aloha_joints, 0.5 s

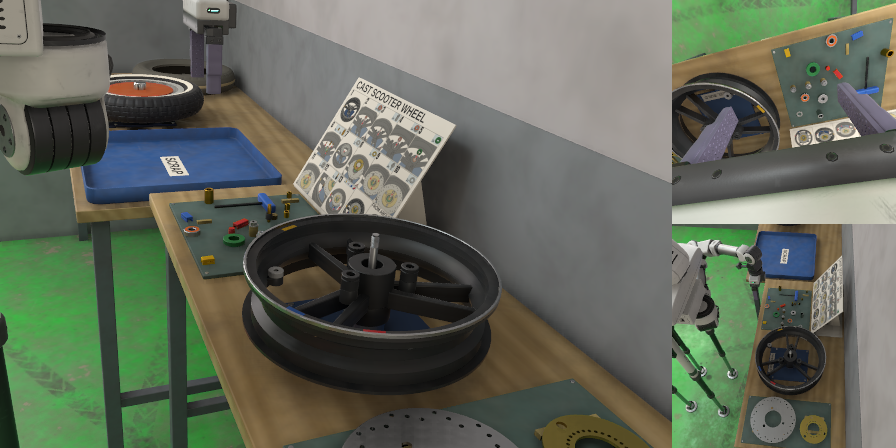R joints -113 108 56 127 54 104 156, 465 207 333, 0 0 -100, 0 100 0, 110. Torso joints 648. Base. Camera 250 -802 541, 38 83 -40, 92 -38 8
[-1.965, 1.887, 0.981, 2.211, 0.950, 1.811, 2.722, 1.00, 0.648, 0.000, 0.000, 0.000]

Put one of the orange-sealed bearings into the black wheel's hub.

[-1.911, 1.866, 1.111, 2.223, 1.051, 1.733, 2.636, 0.64, 0.648, 0.000, 0.000, 0.000]
